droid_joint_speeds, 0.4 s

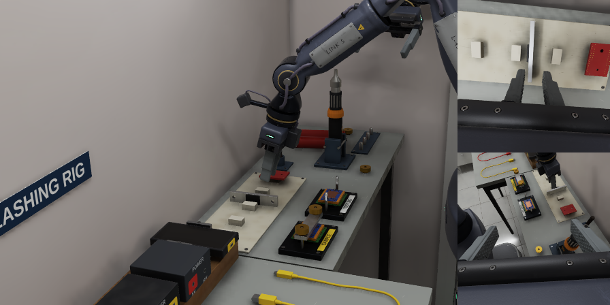R joints 37 -10 31 115 42 68 83, 360 -115 289, 23 78 -59, 96 -27 1, 110. L joints -40 41 -47 97 12 39 173, 535 182 76, 25 0 -97, 0 -100 0, 26. Torso joints 424. Camera 69 1428 619, 38 -86 -35, -92 -39 -5

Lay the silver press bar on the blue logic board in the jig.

[0.00, 0.00, 0.00, 0.00, 0.00, 0.00, 0.00, 0.00, -0.02, 0.09, -0.10, -0.01, 0.16, 0.01, -0.07, 0.76, -0.001]
